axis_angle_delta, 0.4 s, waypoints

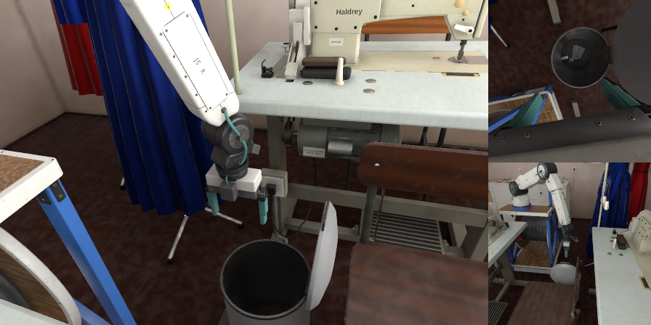R 551 462 567, 0 0 -100, 100 0 0, 110. Camera 792 -33 1085, -33 76 -56, 94 33 -9

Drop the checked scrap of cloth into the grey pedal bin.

done
